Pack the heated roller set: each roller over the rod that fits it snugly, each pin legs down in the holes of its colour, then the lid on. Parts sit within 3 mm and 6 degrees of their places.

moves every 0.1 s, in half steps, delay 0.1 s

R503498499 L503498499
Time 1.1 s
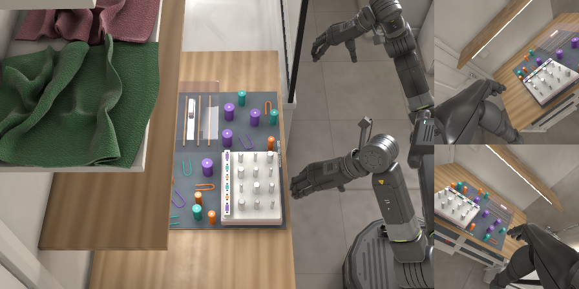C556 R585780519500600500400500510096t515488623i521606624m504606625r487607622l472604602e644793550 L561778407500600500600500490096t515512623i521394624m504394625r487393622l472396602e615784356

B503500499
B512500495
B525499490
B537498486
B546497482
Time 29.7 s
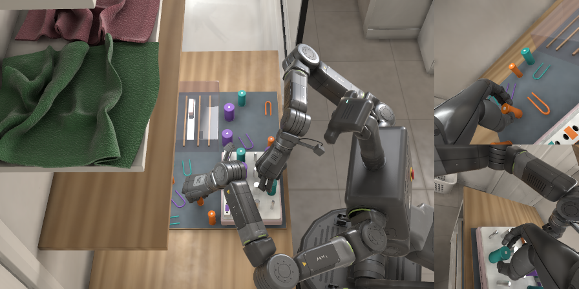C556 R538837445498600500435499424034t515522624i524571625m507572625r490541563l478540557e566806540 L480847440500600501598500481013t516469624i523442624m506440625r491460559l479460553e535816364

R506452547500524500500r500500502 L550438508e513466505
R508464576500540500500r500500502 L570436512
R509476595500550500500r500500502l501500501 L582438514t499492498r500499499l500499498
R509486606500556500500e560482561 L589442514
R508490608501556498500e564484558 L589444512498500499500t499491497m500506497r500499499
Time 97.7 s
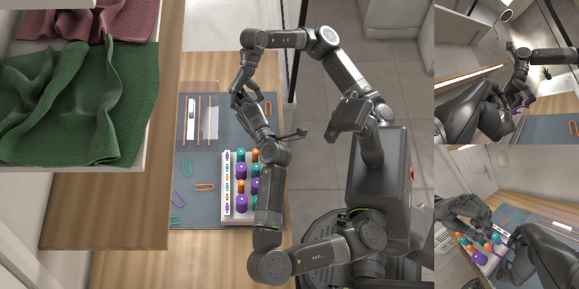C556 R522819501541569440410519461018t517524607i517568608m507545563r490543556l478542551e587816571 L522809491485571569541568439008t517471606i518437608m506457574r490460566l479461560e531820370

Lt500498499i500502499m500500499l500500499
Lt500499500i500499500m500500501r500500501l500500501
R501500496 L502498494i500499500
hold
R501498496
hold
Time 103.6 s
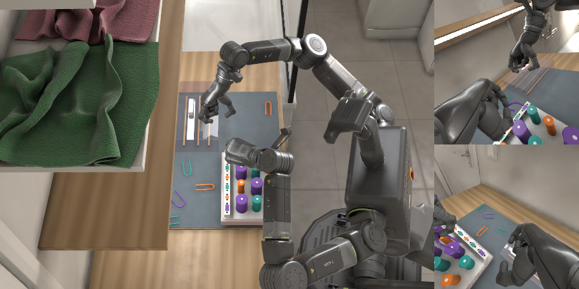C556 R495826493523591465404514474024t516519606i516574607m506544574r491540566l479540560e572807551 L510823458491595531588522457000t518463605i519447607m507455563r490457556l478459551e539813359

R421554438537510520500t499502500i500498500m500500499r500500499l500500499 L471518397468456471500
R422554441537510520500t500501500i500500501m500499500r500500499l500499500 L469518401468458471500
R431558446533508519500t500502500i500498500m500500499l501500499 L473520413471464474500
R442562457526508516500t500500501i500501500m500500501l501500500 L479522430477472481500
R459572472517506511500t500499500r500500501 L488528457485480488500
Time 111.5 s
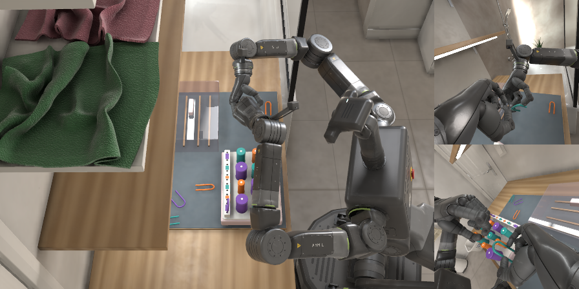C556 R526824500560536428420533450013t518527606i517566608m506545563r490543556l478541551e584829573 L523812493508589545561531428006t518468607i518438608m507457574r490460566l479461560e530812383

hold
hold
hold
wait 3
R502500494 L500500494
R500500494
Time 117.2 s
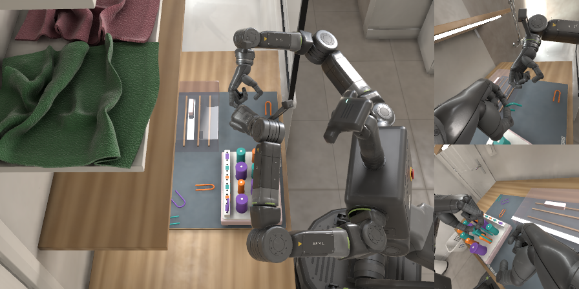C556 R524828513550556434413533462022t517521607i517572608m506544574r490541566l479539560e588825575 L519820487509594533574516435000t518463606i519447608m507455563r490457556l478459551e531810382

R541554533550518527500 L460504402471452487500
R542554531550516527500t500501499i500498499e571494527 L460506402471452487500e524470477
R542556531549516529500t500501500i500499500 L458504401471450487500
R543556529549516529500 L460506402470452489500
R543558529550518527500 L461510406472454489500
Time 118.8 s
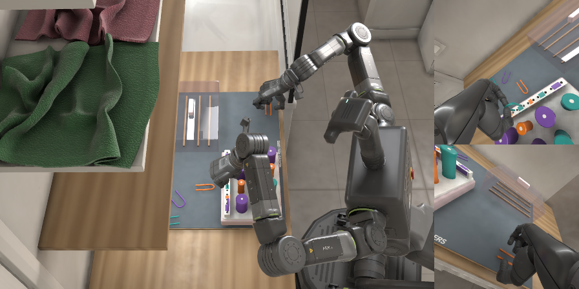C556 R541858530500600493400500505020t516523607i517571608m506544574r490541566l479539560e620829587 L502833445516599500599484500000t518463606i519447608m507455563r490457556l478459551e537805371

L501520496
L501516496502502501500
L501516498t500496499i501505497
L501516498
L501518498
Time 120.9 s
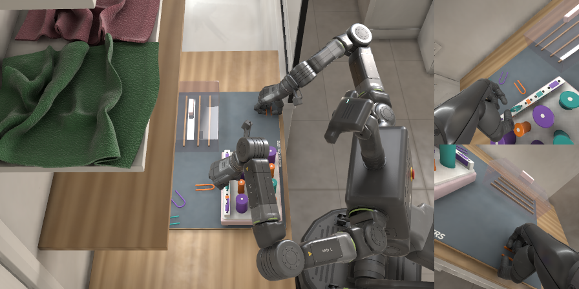C556 R540865531499600493400499506009t517529607i518562609m506544574r490541566l479539560e621830587 L503833448516599501599484494004t517467607i518440607m507456568r490458559l478460554e536805373

Rt500499498i501496497m500500498r500500498l500500498 L521450591500538496500i500499500m499500502r500500504l500500503e494472577
R501504498t500501497i501494496m500500497r500500497l501500497 L523456603500542496500m500500502r500500502l500500502e495474588
Rt500500499i500497499m500500497 L525458604500542496500m500500502r500500502l501501502
R503494497t500503499i500495499m500500497r500500497l501500497 L526456606500544496500m500501503r500500502l501501502
R503484497t500504499m500500497r500500497 L523460603500544496500t501501500m500500502r500500502
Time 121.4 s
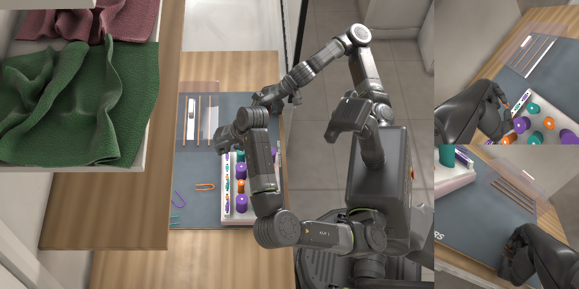C556 R540865531499600493400500506010t517528606i518561607m506544571r490541563l479539557e621830587 L508821472519598494590480461005t517467606i518438608m506456573r490459564l478461559e535799396

R501470498i501493498m500500497l500500498 L523462598501542496500m500500501
R500458496504498501500t500505498i502492497m500500497r500500497l500500498 L522462594501540496500
R493452485515492506500 L521466581501534498500
R486454474531488509500i501492496m500500497r500501497l500501498 L518472565501528498500
R479458464542484514500 L512482541501518498500e526490555
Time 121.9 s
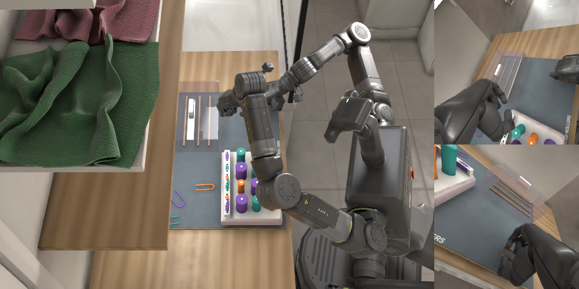C556 R539857530497600500400497503008t518529607i519561609m506544567r490540559l479539554e616825586 L513813495519597486571477434005t518468606i518438608m506456574r490459566l479461560e540797420

R477460459547480516500m500500497l500501498 L506488524501512498500e523490536
R477464459549478517500t499504497m500501498r499501499
R476466461549480517500
R476468461551480517500e445450458 L503498499
R474470460551480519500m500500499r500501499l500501499e450450456
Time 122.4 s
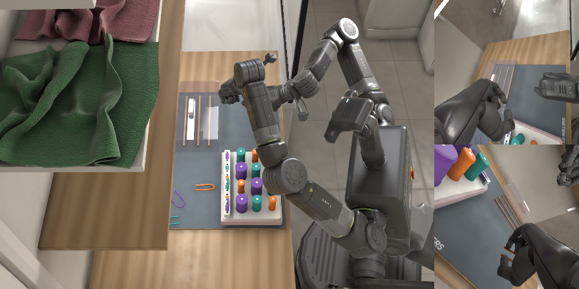C556 R533849523483592534402487485009t518529607i518561609m506545564r490542557l478541552e604815579 L514811500519597485566476428005t518468606i518438608m506456574r490459566l479461560e543795424

R476472461551478517500
R478472462551478517500
R477472464551480517500
R476472463549480518500
R476472463551478517500
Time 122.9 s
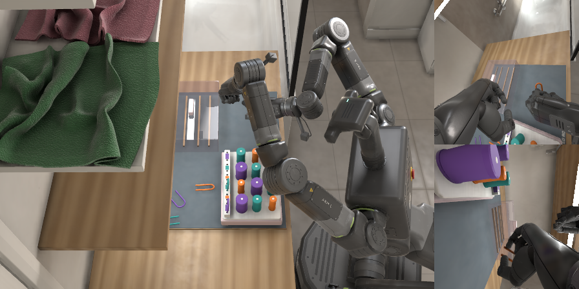C556 R526841515461566565409485461009t518529607i518561609m506545563r490543556l478541551e592803567 L514811500519597485566476429005t518468606i518438608m506456574r490459566l479461560e543795425

R477474466551478517500 L501498496
R476474467551480517500
R476474467549480517500
R478474468547480516500
R478478473544482514500
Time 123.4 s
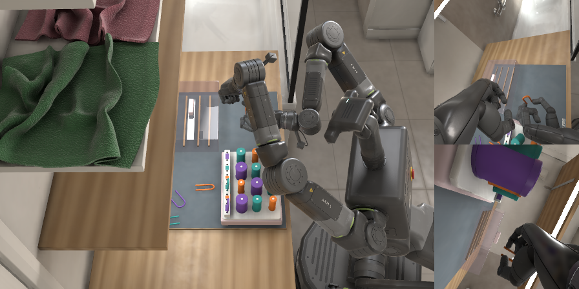C556 R519833507441526577420494440009t518529607i518561609m506545563r490543556l478542551e585797556 L514811500519597485566476429005t518468606i518438608m506456574r490459566l479461560e543795425

R484482479534486513500
R490488486522490508500
R497492492511494504500
hold
hold
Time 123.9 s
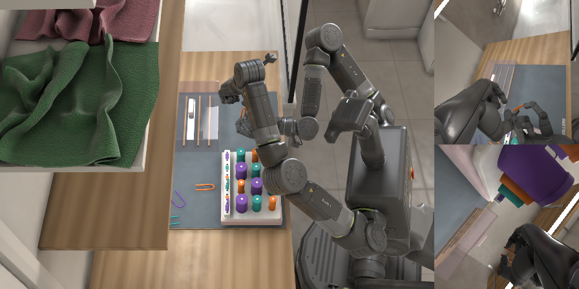C556 R514829502432501573427504432009t518529607i518561609m506545563r490543556l478541551e584794552 L514811500519597485566476429005t518468606i518438608m506456574r490459566l479461560e543795425

hold
L506508496500500504500
L510518495501502509500
R501498496 L513526494501502509500
L511526493502502505500
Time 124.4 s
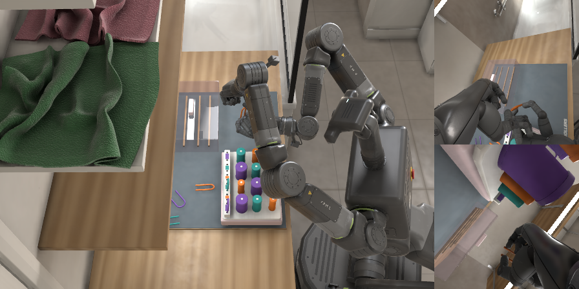C556 R514828503432501573427504432009t518529607i518561609m506545563r490543556l478541551e584794552 L515814500515598485566479428005t518468606i518438608m506456574r490459566l479461560e541796422

L509526493501500503500
Rt498504497i502491495 L507524494
L506514496
hold
hold
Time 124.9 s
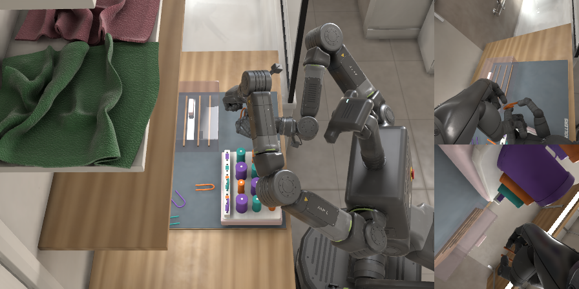C556 R514829502432501573427504432009t518529607i518561609m506545563r490543556l478542551e584794552 L516819499514598486566480428005t518468606i518438608m506456574r490459566l479461560e538798417

Lt499497500i500503500
Lt499495500i500505500
L501498498t500495500
Li500505500
Li500505500
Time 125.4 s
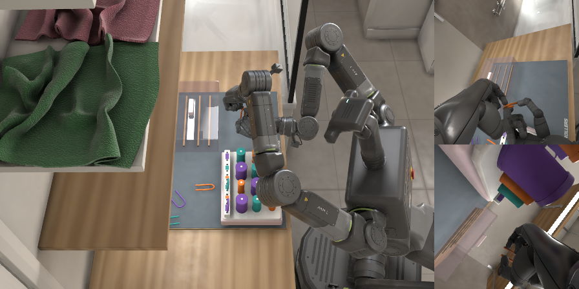C556 R514828502432501573427504432009t518529607i518561609m506545563r490543556l478541551e584794552 L516819499514598486566480428000t518463607i518443608m506456574r490459566l479461560e538798417

Li501505500
Lt500502499i500501499
Lt500499498i500502498m500500499r500500499l500500499
Lt500497497i500503497m500500497r500500497l501500497
Li501503498
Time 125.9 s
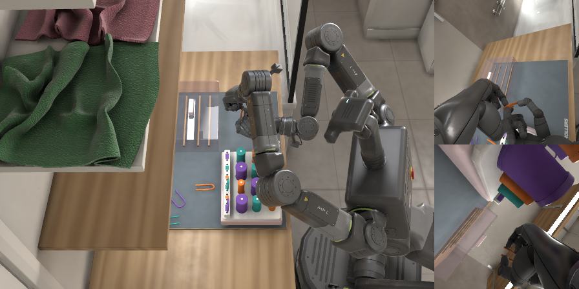C556 R514828502432501573427504432009t518529607i518561609m506545563r490543556l478542551e584794552 L516819499514598486566480428000t518464606i519446607m506456573r490459565l479461559e538798417

Lt501496499i501504499m500500497r500500497
Lm500500497r500500497l501500497
Lt500497499i500503499m500500497
Lt500498499m500500497r500500497
Lm500500497l500499498
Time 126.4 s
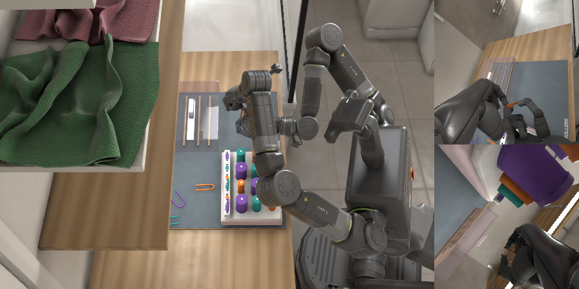C556 R514828502432501573427504432009t518529607i518561609m506545563r490543556l478541551e584794552 L516819499514598486566480428000t518463606i519447608m506456569r490460561l480461555e538798417

Rt499503499i501493497 Lm500500497r499499498
Rt499501499i500498499
Rt500499500i500501500
Ri500502500
Rt500497500i500502500
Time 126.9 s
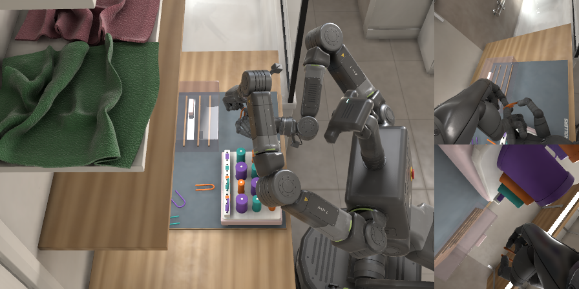C556 R514828502432501573427504432010t517529607i518562609m506545563r490543556l478541551e584794552 L516819499514598486566480428000t518463606i519447608m507456565r490459559l479460553e538798417

Rt500497500i500503500
Rt499494500i499507500m500499502r500499502l500499501
Rt500496500i499507499m500499506r500499504l500499503
Rt500498499i499505499m500498507l501498506 Lt500497499r500499499l500499500
Rm500499507r500499506
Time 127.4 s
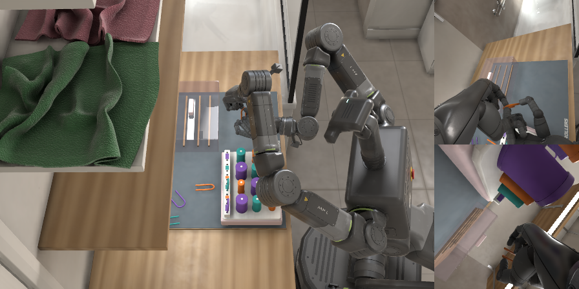C556 R514829502432501573427504432019t517523607i517570608m506543566r490542559l478540553e584794552 L516819499514598486566480428000t518463606i519447608m507456565r490459559l479460553e538798417

R504498495t500501499m500500506l501500502 Li501503498
R517498483r500499505l500500502 Lt501497499l500500499
R532496467i500499500r500499503 Lm500499499
R540496457r500500502l500499503
R537498458r500500501l500500502 Li500504499r500499499
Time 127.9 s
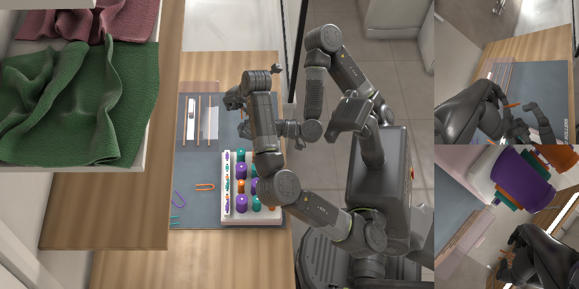C556 R519828497431501573427504431018t517524606i517570608m506543574r490540565l478539558e582792548 L516819499514598486566480428000t518463606i520447607m506455565r490458558l478459552e538798417

R523498472
R511498489m500500501l501500501
Lt501495499i501504498m500500499l500499499
Li501504497r500500499
Lt501495498
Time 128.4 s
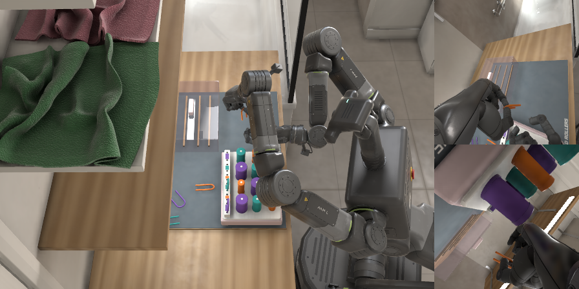C556 R522829494432501573427504432017t517524606i517570608m506543574r490540566l479539560e581790544 L516819499514598486566480428000t518463606i519447608m507455564r490457557l478458551e538798417

Li501505497
R503496497 L501498496
R515496484 L500498489500496500500
R528496472 L497500480500488500500
R538496461495502496500 L490500464497478501500
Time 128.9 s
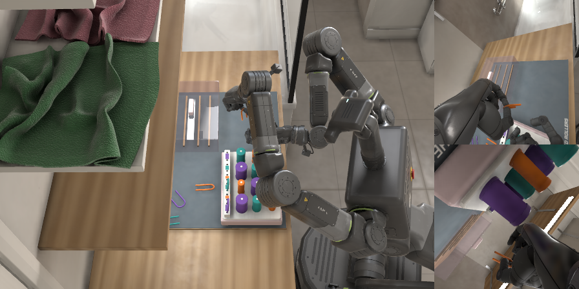C556 R525828492431501573427504432017t517524606i517570608m506543575r490540566l479539560e580789542 L516819498514598486569480430000t518462606i519447608m507455563r490457556l478458551e538798416

R541492464489504494500 L485502449496470500500e500490466
R532484482478506490500 L481502433496462500500e500488455
R521480506470508484500 L478504423496454500500e499490446
R510476525461512479500 L474506417494448500500e500492449
R504474536455514477500 L475506414492446499500e502492449
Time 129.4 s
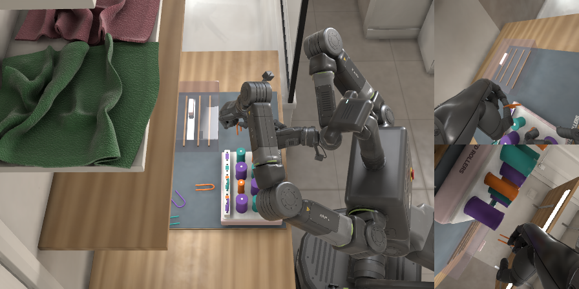C556 R531826490437523574423499436017t517524606i517570608m506543575r490540566l479539560e582789543 L511821481518598488588478459000t518462606i519447608m507455563r490457556l478458551e538795404

R499474542453514476500 L476508412493446497500e503494452
R495472547452514475500 L475506414494448500500
R495472552452514473500 L475510418494450500500
R495472554450514473500 L477516425494454500500
R495472554450514473500 L482528440494462500500
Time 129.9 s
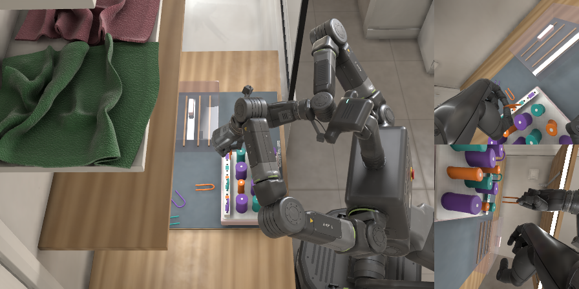C556 R531822500454561565416493446017t517524606i517570608m506543575r490540566l479539560e588795557 L505823463524597492597476498000t518462606i519447608m507455563r490457556l478458551e538795394

R493474553452514475500 L488540457496474500500
R493474553452514475500e528530540 L494544476498486499500
R493474553452514475500 L500538489
R494474555452514473500 L503520497
R494478555452514473500
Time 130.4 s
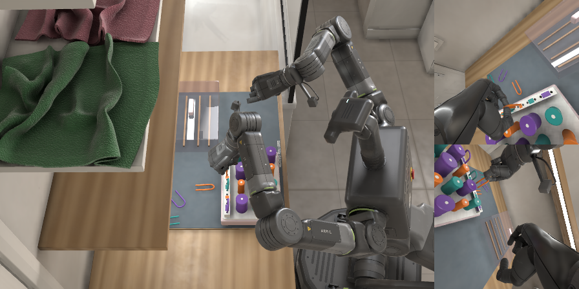C556 R530817512478591536409493460017t517524606i517570608m506543575r490540566l479539560e595803569 L503833455525597494596476515000t518462606i519447608m507455563r490457556l478458551e537798387

R495478554453514476500 L502498501
R495482547459512478500
R497486535470510484500
R498490523479506488500
R501492509
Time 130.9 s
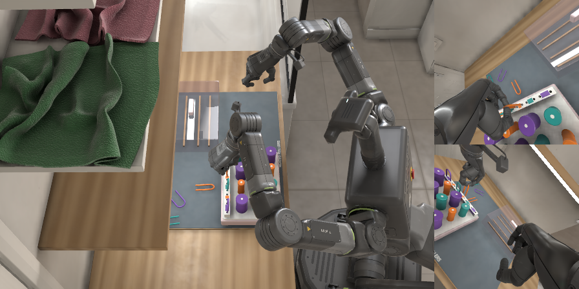C556 R529813524499600501404499472017t517524606i517570608m506543575r490540566l479539560e598810574 L503833455525597494596476514000t518462606i519447608m507455563r490457556l478458551e536799387

hold
R501498496500500500500
hold
R501498498
L501504498498500499500
L501512498497500501500
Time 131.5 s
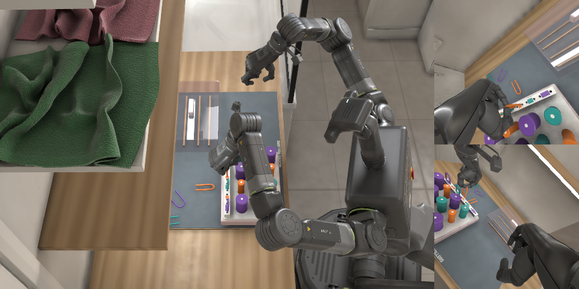C556 R529813524500600500404500472017t517524606i517570608m506543575r490540566l479539560e598810574 L503833455525597494596476514000t518462606i519447608m507455563r490457556l478458551e537798387

L501518496497498501500
L501518496e500500500
L503516497e500500500
L503514499
L503518499
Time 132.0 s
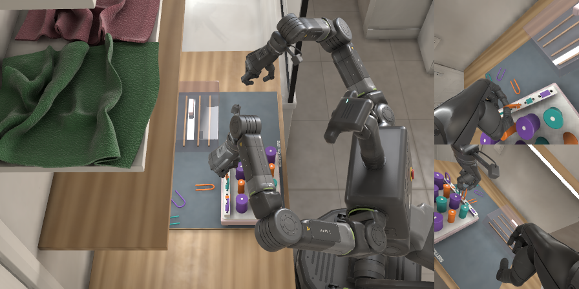C556 R529813524500600500404500472017t517524606i517570608m506543575r490540566l479539560e598810574 L503838455525597493596477516000t518462606i519447608m507455563r490457556l478458551e536799387

L501520498
L501516496
hold
hold
hold
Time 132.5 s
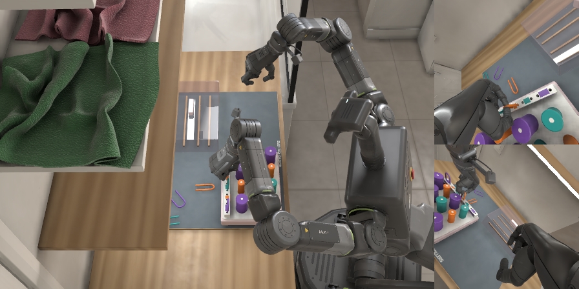C556 R529813524500600500404500472017t517524606i517570608m506543575r490540566l479539560e598810574 L503842455525597493596477516000t518462606i519447608m507455563r490457556l478458551e535801386

Lt500498499i500503498
L501498498t500499500i500501500
Lt500501500i500499500
Lt500502500i500498500
Lt500503500i500498499
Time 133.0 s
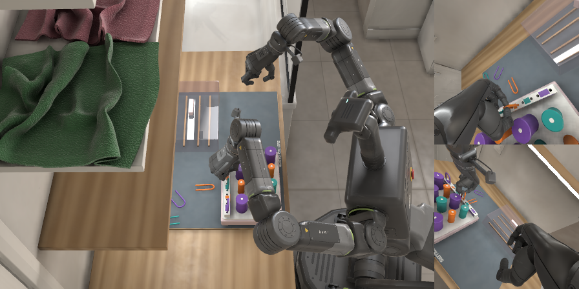C556 R529813524500600500404500472017t517524606i517570608m506543575r490540566l479539560e598810574 L503842455525597493596476516000t518464606i519446608m507455563r490457556l478458551e535801386

Lt500503501i500497500
Lt500504500i499494500m500501504r500501502l501502502
Lt500502500m500500506r500502506l501502503
Lt500500499m500500506l501502506
Lt500499500m500500506r500501503
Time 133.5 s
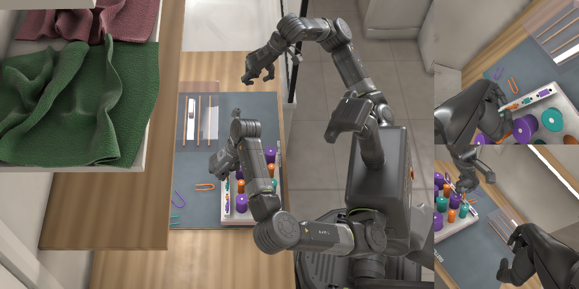C556 R529813524500600500404500472017t517524606i517570608m506543575r490540566l479539560e598810574 L503842455525597493596476516005t518468606i518440608m507456568r490459560l479460553e535801386

L503486499m500500502r500500502l500501503
L503466499m500500502r500500502l500500502
L498456499502508501500t500501500i500499500m500500502l500500502
L492462499504522501500r500500502
L486478497506536502500t500502500i500499500r500500502
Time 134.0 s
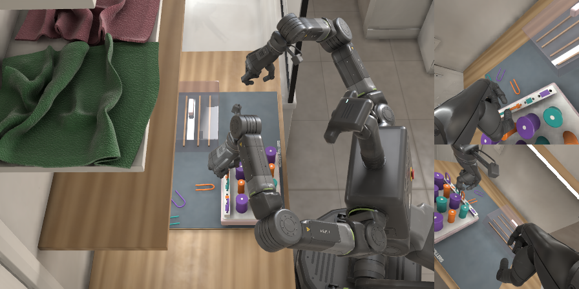C556 R529813524500600500404500472017t517524606i517570608m506543575r490540566l479539560e598810574 L502836455524597493596477512005t518467606i518438608m507456573r490459564l478461558e536799387

L482492497509546504500m500500501
L480502497512552502500t500502500i500498499
L480504497512554502500r500500501e492528465
L480506497511554504500t500502500i499498500l500500501
L480508497511554504500t500502500
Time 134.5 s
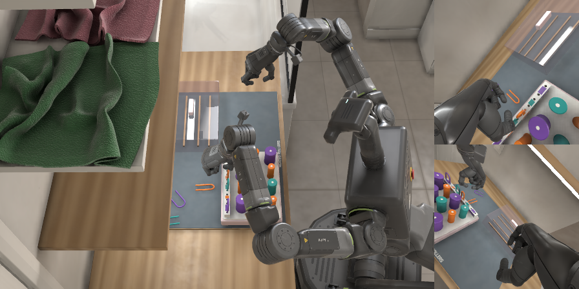C556 R529813524500600500404500472017t517524606i517570608m506543575r490540566l479539560e598810574 L496835455518598491592480465008t517470606i518436607m507456574r490460566l478461559e534805378

L480510497512554502500t500503500i500498500
L480512497512556502500i500498500
L479512499512556502500t500502500i500497500
L477514498511556504500
L480514497511554504500t500502500e487536495
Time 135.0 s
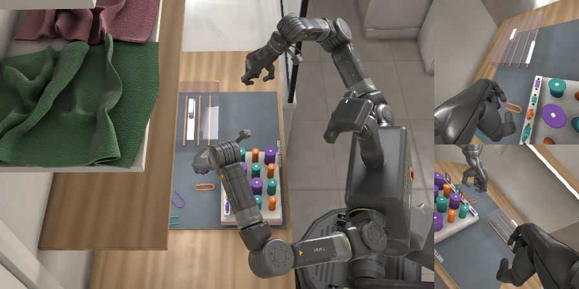C556 R529813524500600500404500472017t517524606i517570608m506543575r490540566l479539560e598810574 L491838455512599494565487425013t518473606i518433608m507456574r490459566l478461560e531816373

L480516497512554502500i500499500e487534500
L480516497510552502500t499502500i499498500
L482520497510552502500t499502500
L482522497509548504500t499502500
L484528498509546504500i500499500
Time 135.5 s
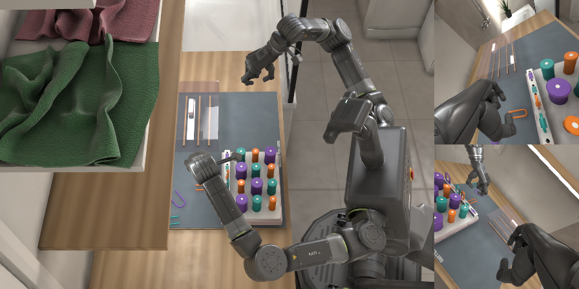C556 R529813524500600500404500472017t517524606i517570608m506543575r490540566l479539560e598811574 L485844454508600498526496404017t517475606i517431608m507456574r490459566l478461560e528825374

L488536498507536503500t500501500
L492552499504526501500
R503498499 L496556499502514501500e496530499
L499550497
L503532497
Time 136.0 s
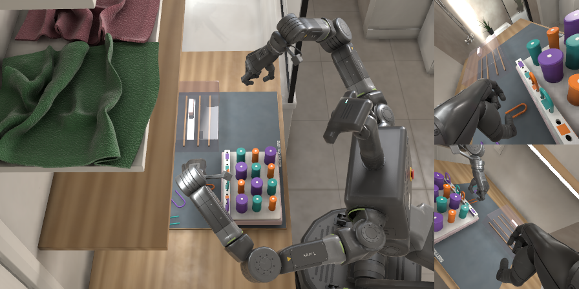C556 R529813524500600500404500472017t517524606i517570608m506543575r490540566l479539560e598810574 L482855454507600500506500400018t517476606i517430608m507456574r490459566l478461560e526832375

L503518499
hold
hold
hold
hold
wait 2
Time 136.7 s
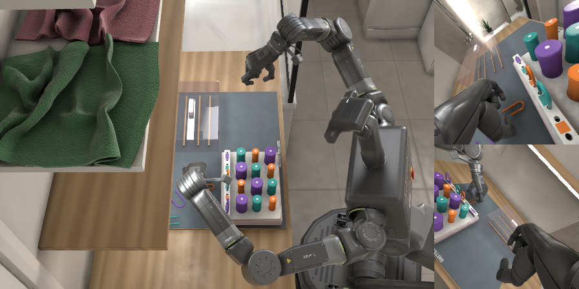C556 R529813524500600500404500472017t517524606i517570608m506543575r490540566l479539560e598810574 L483858454507600500506500400018t517476606i517430608m507456574r490459566l478461560e526834374

L502496501
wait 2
L503498499
hold
R501498496 L503500499
R498496489499498504500 L503512497
R491496478497496507500i500499500 L502524494
R481496459498494512500t500501500 L502530494
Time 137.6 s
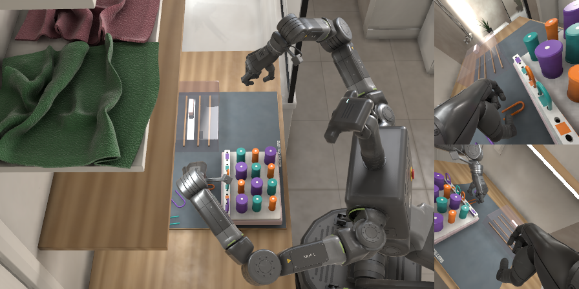C556 R528813522499600499404498471017t517524606i517570608m506543575r490540566l479539560e597810574 L483859454507600500506500400018t517476606i517430608m507456574r490459566l478461560e526835374

R473496443496490518500t500502500i500499500 L501528496
R463494424493486523500i500498499m500500499l500500499e470498482 L503522497
R458494414490484526500i500498500m500501500l500500499e468500482 L503512499502502501500t500498500i500503500
R454492406489484528500i500498500 Lt501492500i501509500
R455492404489482528500t500503499i500496499m500500498r500500498l500500498 Lt501488500i502512500
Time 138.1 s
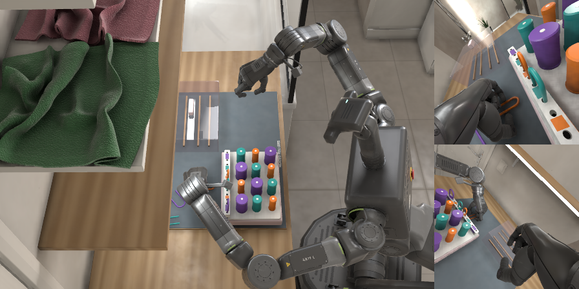C556 R520812508484599494409483463015t517526606i517568607m506543574r490540566l479539559e592810571 L483865454507600501506500400018t517476606i517430607m507456574r490459566l478461560e526838372

R453494403489482528500t500499500i500499500m499500500r499500500l500500501 Li501510500
R452494405489482530500t500502499i500497499m500500499r500500499l501500500 Lt500497500i500500499
R451494404489482530500t500501501i500500501m500500501r500500501l500500501 Lt500503498i500503498r500500499l501500499
R451494404491482531500t500501500i500499500e454508463 Lt500501497i501505496m500500497r500500497l501500497
R452494405491482529500t501503499i501496499m500500499r500500499l500500499e453510461 Lt500502499i501504498e499496502
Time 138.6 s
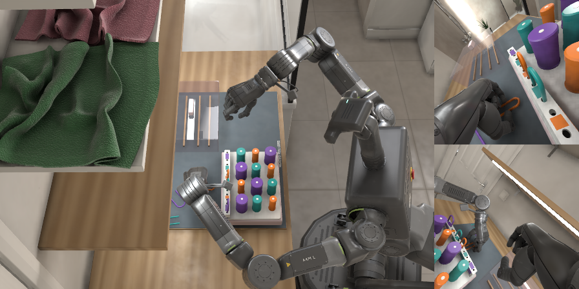C556 R506810481461590480424456451011t517528606i518565608m506544573r490540565l479539559e578812562 L483865454507600501506501400009t517471606i518437608m507456574r490459566l479461559e526838372

R452494405489482530500t500502500i500499500m500500501r500500501l500500501 Lt500498499i500504499m500500497r500500497
R454494408489484530500t500502500i500498500m499500500r500501500l501500500 L503492499t500497500m500500497r500500497l500500498
R454498412489484528500t500501501m500500501r500500501l500500501 L503484499t500496499i501505499m500500497l500500498
R461496423491486524500 L502468501t500495499i501507498m500500497r500500497l501499498
R469496439493488519500t501503499i501496499m500500499r500500499l500500499 L503456499501498496500t500495498i501508497m500500497r500500497l501499498
